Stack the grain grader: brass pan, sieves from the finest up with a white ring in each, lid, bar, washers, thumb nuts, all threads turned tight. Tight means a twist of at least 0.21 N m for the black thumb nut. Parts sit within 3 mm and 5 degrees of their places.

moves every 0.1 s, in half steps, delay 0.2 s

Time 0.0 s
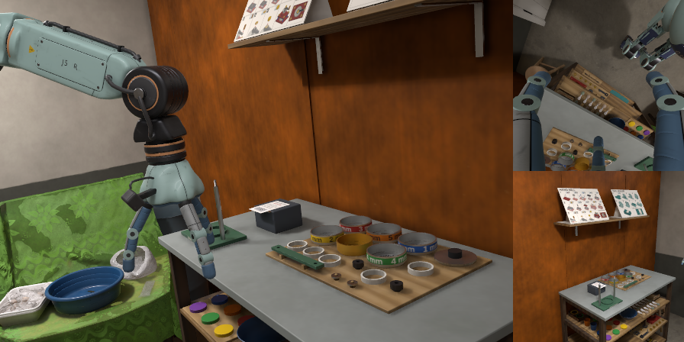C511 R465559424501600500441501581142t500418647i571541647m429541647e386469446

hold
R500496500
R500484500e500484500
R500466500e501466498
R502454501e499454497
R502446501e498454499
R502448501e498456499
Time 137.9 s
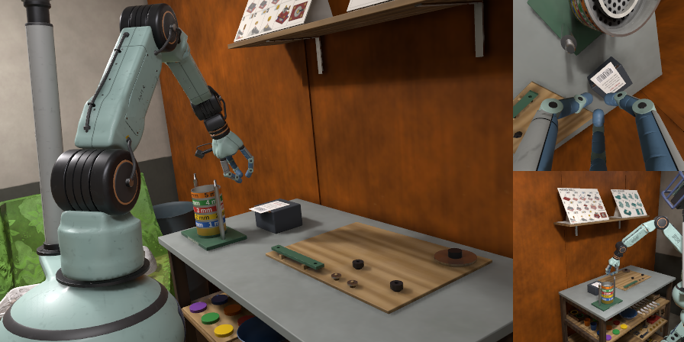C511 R481568607528592529554460575021t500481647i516509646m484509646e446464519

R586518441492492498500t500499500
R587518439494492499500t500498500m498501500
R588518442494492499500t500499500
R586518441491492500500t500498500i502501500
R586520441491492500500t500499500m499501500
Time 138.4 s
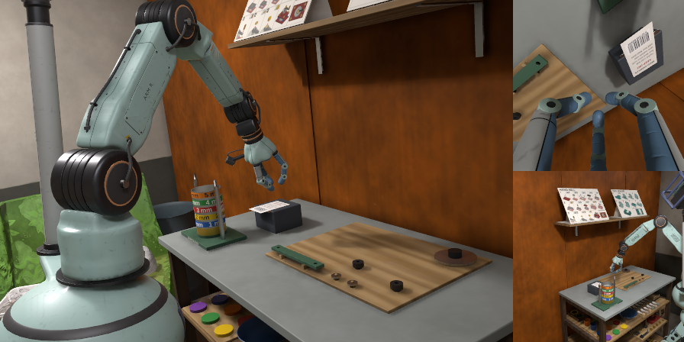C511 R505573591527593525547464581026t500479647i518510646m482510646e456463513

R588520442494492499500t500498500m498501500
R589518440494492499500t500499500m499501500
R587518439494492499500t500498500i502501500m498501500
R586518441494492499500
R588520442492492498500t500498500
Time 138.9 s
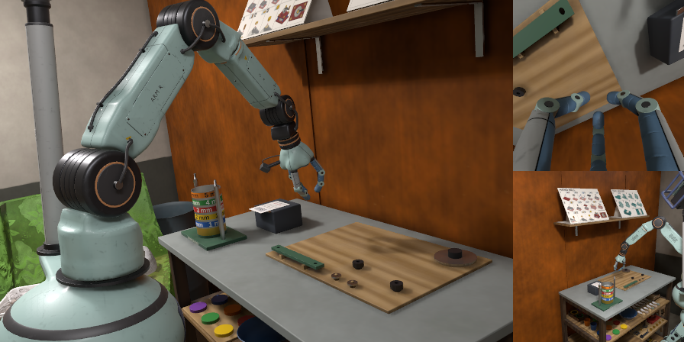C511 R529578575526594521541470586030t500477647i519511646m480511646e468466509

R585518442492492498500m499501500
R585518442494492499500t500498500i501501500m498501500
R586518441494492499500t500499500
R586518441494492499500t500498500i502501500
R586520441494492499500t500499500
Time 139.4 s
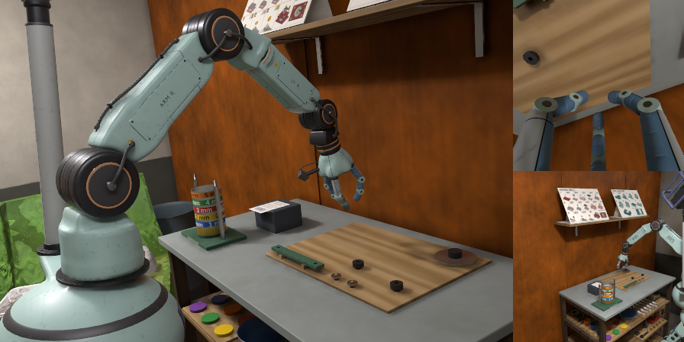C511 R553583559525595517533475591034t500475647i521513646m478512646e481473504

R589520440494492499500t500498500i502501500m499501500
R589520440494492499500t500499500
R589518440494492499500t500498500i502501500m498501500
R586518441494492499500t500499500
R586520441494492499500t500498500i502501500m498501500
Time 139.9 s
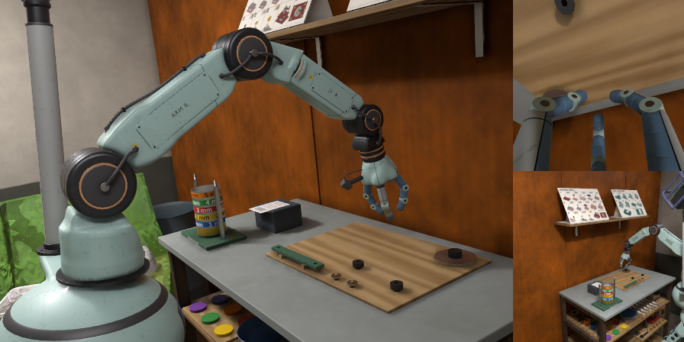C511 R577588543524596513526480595038t500473647i523514646m477513647e494485499

R588520442494492499500t500499500
R585520442494492499500t500499500
R574530450494494499500t500499500m499501500
R557538463496496500500
R531540481
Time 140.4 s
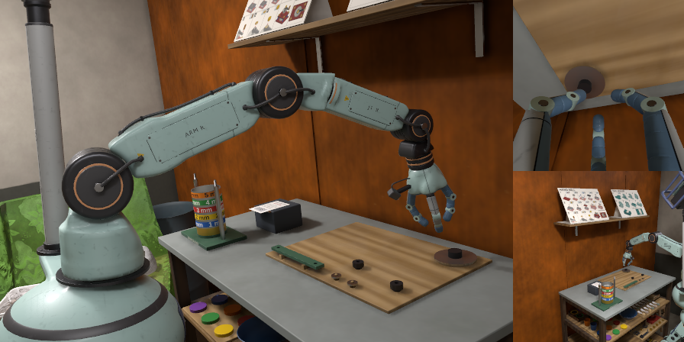C511 R601593527523597509518486597043t500471647i525515646m475514647e507505493

R511534492499498497500
R503520499
hold
hold
hold
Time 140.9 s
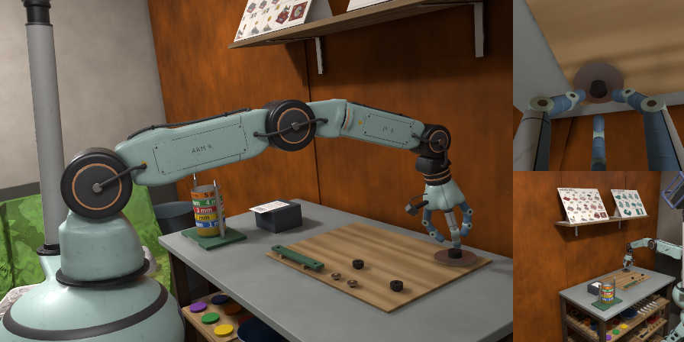C511 R606602523523597508516488598044t500470647i525515646m474515647e512521491

R499516502
R499534502500502500500
R500540500
R500530500
R500518500
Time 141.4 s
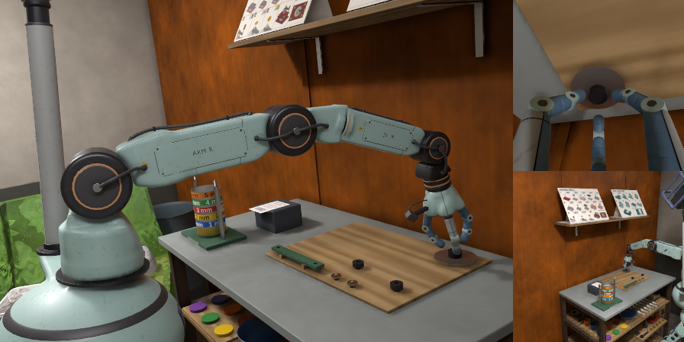C511 R606607524523597508517488598044t500470647i525515646m474515647e512524491

hold
hold
Rt500506500i495497500m505497500
Rt500512500i490494500m510494500
Rt500512500i490494500m510494500
Rt500506500i495497500m505497500
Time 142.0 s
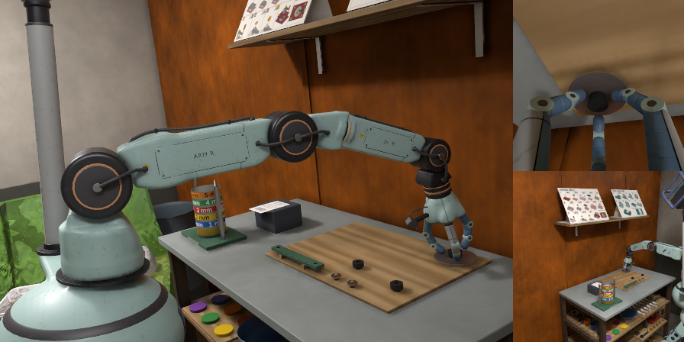C511 R607610524523597508517488598042t500471647i525515646m475515647e513527491

Rt500504497i495497497m506496496
Rt500510494i488493492m514491491
Rt500511494i486492492m515490491
Ri487493493m513491493
Rm512492494
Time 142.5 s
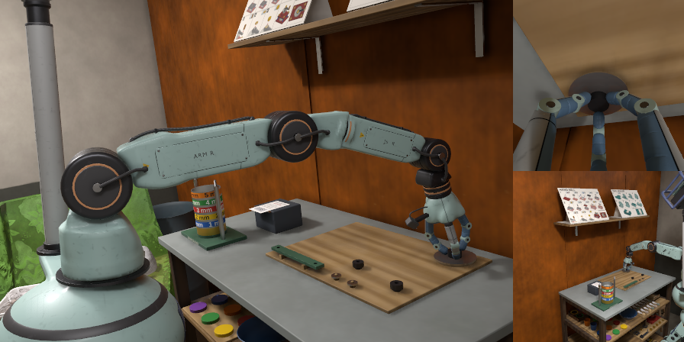C511 R607610524523597508517488598027t500479647i518511647m481512647e513527491

hold
hold
R500480500
R496458503
R475444516t500511495i488492493
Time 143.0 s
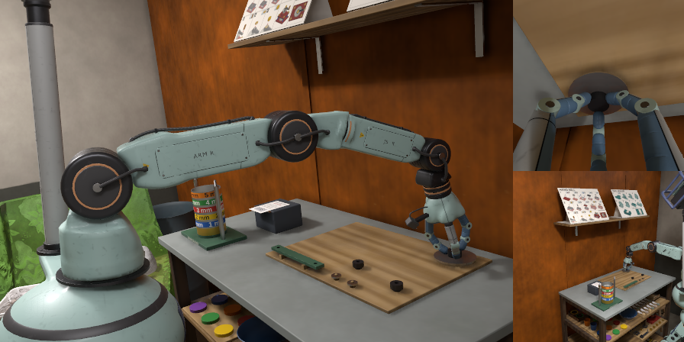C511 R607609524523597508517488598025t500479646i518510646m482510645e513527491

R450440532500498500500
R427446544500496500500t500513495i486490493m513493494
R415462553t500514494i485489492m515491492
R410470557499498502500t500516492i483487490m517490490
R410470557499496502500
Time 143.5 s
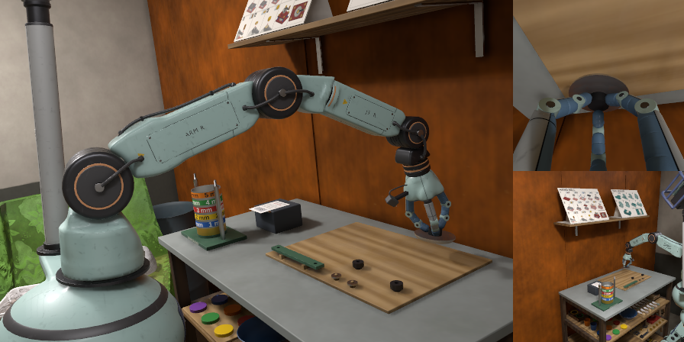C511 R595596531524597509515487598023t500481646i516511645m484509645e507505494

R409468557
R410470555501498503500
R411470556501496503500
R413470557
R410470557499498502500
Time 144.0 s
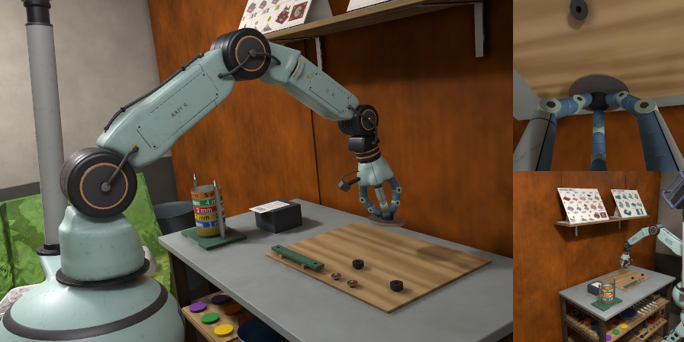C511 R570588546523597509513487598022t500481645i516510645m484509645e493484501

R411470556499496502500
R411470556t500515493i483486490
R413470557500498500500
R413470557500496500500
R411470556
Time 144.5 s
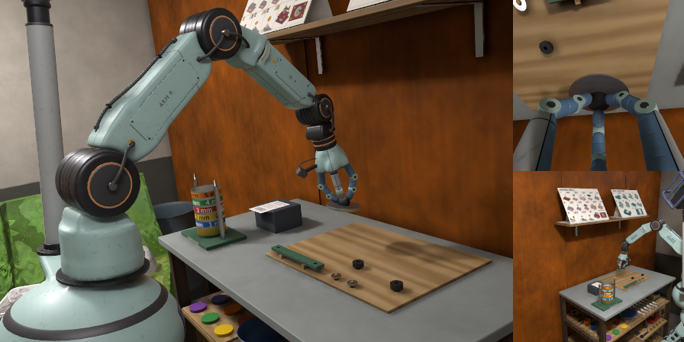C511 R546580561523597510510488599022t500481646i516510645m484509645e479473506

R412470554499496502500
R413470557
R410470557
R410470557502496501500i484485489
R413470557
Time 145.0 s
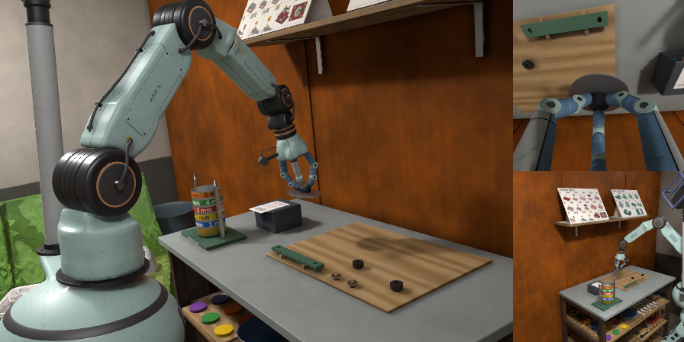C511 R521572576522597510507488599022t500481646i517510645m484509645e466466510

R411470556500496500500
R413470557
R410470557499496502500
R411472556
R412472558502496501500
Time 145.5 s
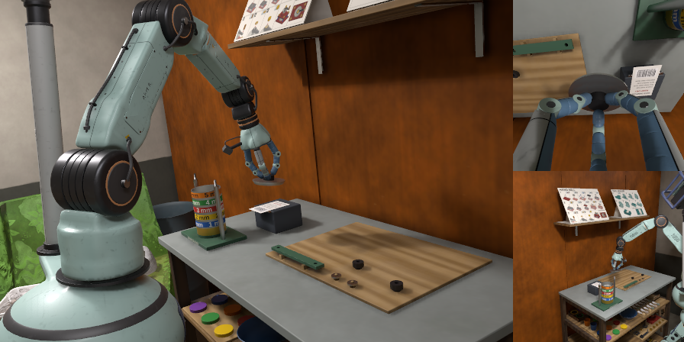C511 R497564592522597511505488599022t500480646i517509645m484509645e455462513

R413474557
R409474559
R408480558500496500500
R410488557
R409494559502496501500
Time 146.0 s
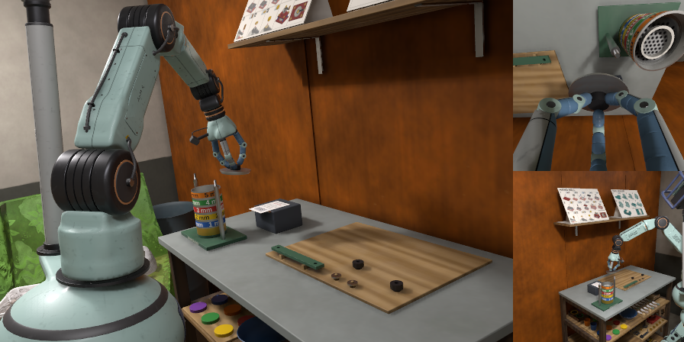C511 R475557605521597512502487599022t500480646i517509645m484509645e445464520

R410502557
R426524546500498500500
R447544532500498500500
R474548518
R493538505
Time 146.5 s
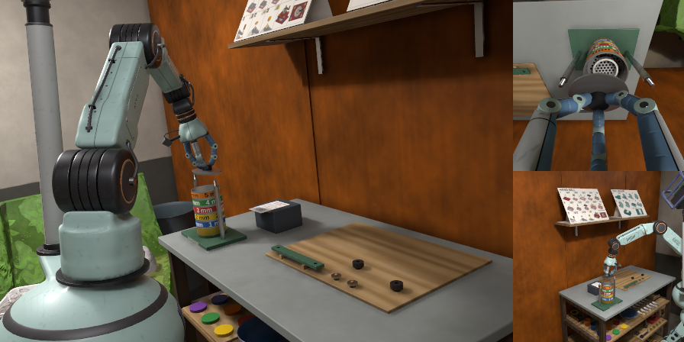C511 R449559621521597512499488599022t500480646i517509645m484509645e435471530

R500524500
hold
Rt501516492m515490491
hold
R500500500
R501510498
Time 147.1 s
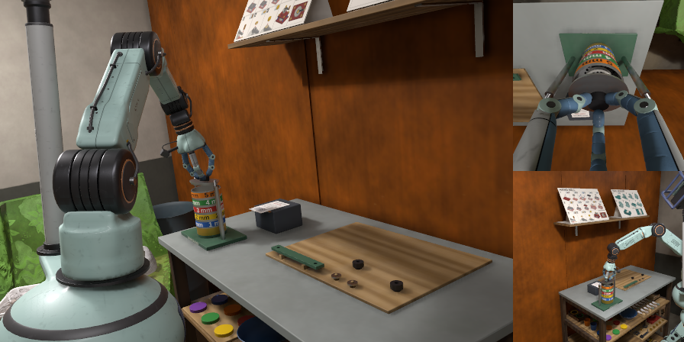C511 R447566622521597513499487599022t500480646i517509645m484509645e433475533

R501520498
R501522498
R501518498
R500514500
R500514500
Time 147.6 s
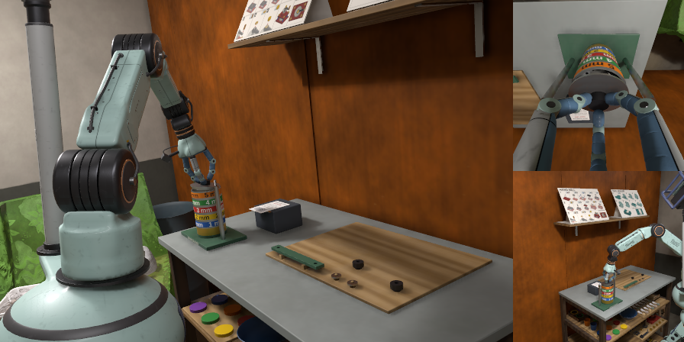C511 R448570622521597512499487599022t500480646i517509645m484509645e433476534

R500512500
hold
Rt501518491i483486489m514491493
hold
R500504500
R500496500
